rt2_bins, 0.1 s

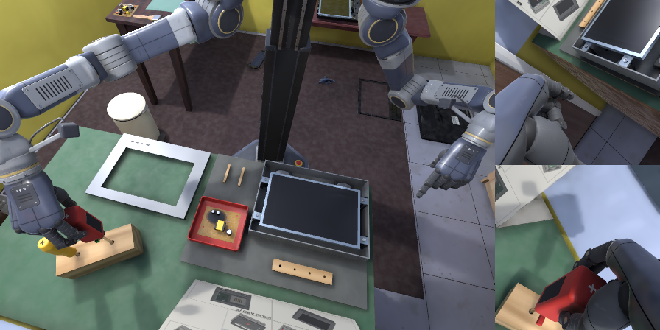R 626 -451 1071, -1 0 -100, 90 44 0, 36, tips 15 21 124, 24 72 125, 6 72 125, -10 41 57, -21 40 52. L 404 389 976, 0 0 -100, -83 56 0, 72, tips 15 13 123, 15 -106 124, 6 -44 75, -10 -40 66, -21 -39 60. Base. Camera 760 -86 1576, -52 -3 -86, -8 100 1

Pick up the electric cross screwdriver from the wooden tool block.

0 124 139 136 128 128 123 199 128 128 128 128 128 128 128 128 128 128 128 128 128 128 128 128 128 128 128 128 128 63 128 128 128 128 128 128 128 128 128 128 128 128 128 128 128 128 128 128
